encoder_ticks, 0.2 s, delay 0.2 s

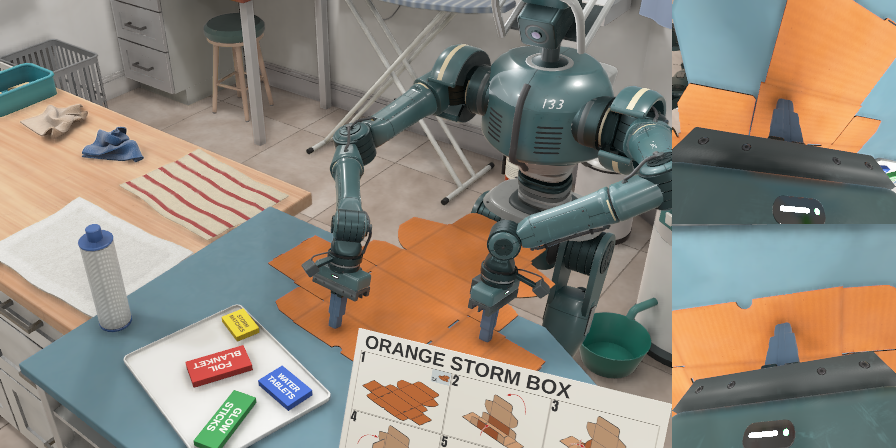R joints 78 16 -81 57 -113 75 -138, 643 -111 18, 28 1 -96, 0 -100 -2, 0. L joints 106 32 -125 101 -91 57 -23, 493 150 17, 19 -1 -98, 98 -1 19, 0. Torso joints 476. Base. Camera 1574 720 1086, -63 -55 -55, -64 77 -4
2930,2226,1121,2693,764,2901,480,0,3254,2408,622,3192,1010,2694,1789,0,476,0,0,2048

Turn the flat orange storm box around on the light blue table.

2902,2348,1106,2910,751,2931,574,0,3191,2354,646,2956,1094,2697,1603,0,475,0,0,2048
